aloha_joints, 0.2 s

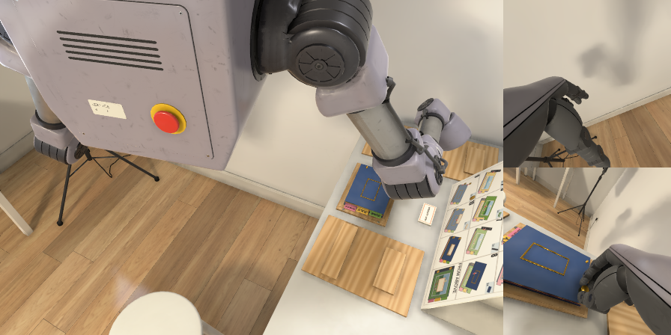R joints 9 29 68 66 -75 -85, 422 -407 783, -1 -1 -100, 40 92 -1, 8, tips 15 34 124, 21 57 125, 5 57 125, -12 42 56, -27 39 52. L joints 0 21 100 19 -62 4, 486 386 893, 0 0 -100, -100 0 0, 96, tips 15 12 123, 26 -105 124, 5 -106 125, -16 -106 122, -40 -102 103. Torso joints 644. Base. Camera -405 -270 1619, 65 23 -73, 29 -96 -5
[-0.003, 0.369, 1.741, 0.334, -1.080, 0.070, 1.00, 0.015, 0.012, 0.123, 0.026, -0.105, 0.124, 0.005, -0.106, 0.125, -0.016, -0.106, 0.122, -0.040, -0.102, 0.103, 0.164, 0.507, 1.191, 1.151, -1.304, -1.481, 0.08, 0.015, 0.034, 0.124, 0.021, 0.057, 0.125, 0.005, 0.057, 0.125, -0.012, 0.042, 0.056, -0.027, 0.039, 0.052, 0.644, 0.000, 0.000, 0.000]

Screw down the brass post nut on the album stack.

[-0.003, 0.369, 1.741, 0.332, -1.080, 0.070, 1.00, 0.015, 0.012, 0.123, 0.026, -0.105, 0.124, 0.005, -0.106, 0.125, -0.016, -0.106, 0.122, -0.040, -0.102, 0.103, -0.019, 0.511, 1.406, 1.048, -0.991, -0.982, 0.00, 0.017, 0.049, 0.119, 0.020, 0.049, 0.123, 0.005, 0.049, 0.122, -0.012, 0.043, 0.056, -0.027, 0.040, 0.051, 0.644, 0.000, 0.000, 0.000]
